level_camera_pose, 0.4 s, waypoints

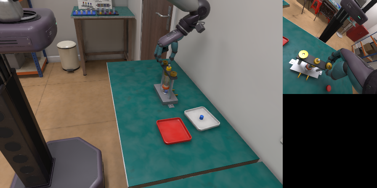R 121 336 707, 1 100 1, -99 1 -11, 18, tips 14 30 124, 23 63 125, 6 63 125, -10 42 56, -22 42 51. Base. Camera 485, 3 59 81, 100 -5 0
R530584427501600501401501489018t500500500i500500500m500500500r500500500l500500500 B500500500

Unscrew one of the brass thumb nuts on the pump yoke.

R530584427500600500464500407003t502523491i498491498m500491497l501499501
